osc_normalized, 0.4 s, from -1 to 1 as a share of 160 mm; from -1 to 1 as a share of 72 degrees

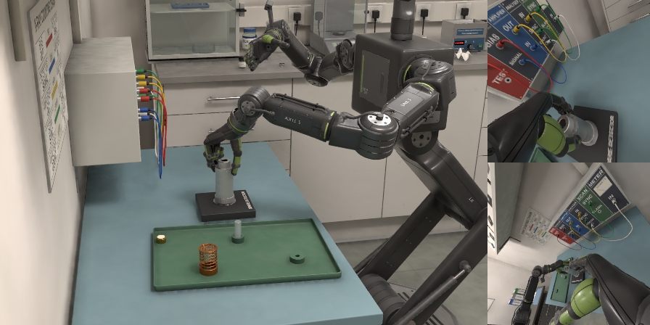R 354 -203 1145, -1 100 -6, 96 -1 -27, 96, tips 15 -12 123, 21 106 124, 4 106 125, -13 107 122, -28 104 102. L 585 128 916, 1 1 -100, -59 81 0, 38, tips 17 -19 124, 24 -71 125, 6 -73 125, -9 -40 59, -21 -40 54. Base. Camera 987 1615 1519, -27 -89 -36, -96 29 0

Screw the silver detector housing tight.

[0.000, 0.000, 0.000, 0.000, 0.000, 0.000, -1.00, 0.000, 0.000, 0.000, 0.000, 0.000, 0.000, 0.000, 0.000, 0.000, 0.000, 0.000, 0.000, 0.000, 0.000, 0.000, -0.001, 0.013, 0.003, 0.005, -0.001, -0.542, 0.51, -0.006, -0.003, 0.001, 0.000, 0.000, 0.000, 0.000, 0.000, 0.000, -0.004, -0.008, -0.013, -0.004, -0.004, -0.013, 0.000, 0.000, 0.000]
